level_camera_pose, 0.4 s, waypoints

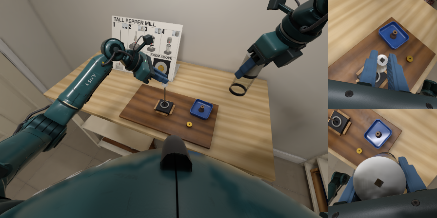R 243 248 331, -14 94 30, 91 0 41, 52. L 1 355 428, 75 65 15, 20 0 -98, 17. Base. Head 4 52. Camera 563, 0 79 61, 100 0 0
R561562333486594530591500541052 L500589357575565515520500402017 B500500500 E500500

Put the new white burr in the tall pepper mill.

R561562333486594530591500541042 L500608357575565515520500402000
